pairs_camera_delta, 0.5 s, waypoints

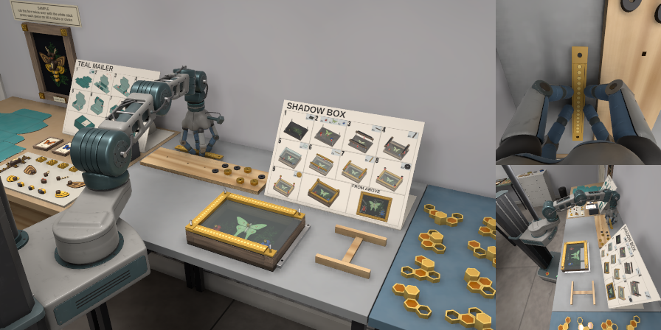R -171 -55 1825, 4 88 48, -96 17 -23, 32, tips 0 -25 156, 27 0 156, 0 26 157, -26 0 157. Base. Camera 846, -4 -87 -48

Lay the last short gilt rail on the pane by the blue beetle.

position x=+2 y=-66 z=-47 rotation rx=+0.1 ry=+1.3 rz=+0.7 grip=-22 thumb thumb_x=+0 thumb_y=+13 thumb_z=-6 index index_x=-20 index_y=+0 index_z=-9 middle middle_x=+0 middle_y=-22 middle_z=-11 ring ring_x=+21 ring_y=+0 ring_z=-10 | base forward=+0 left=+0 turn_left=+0.0
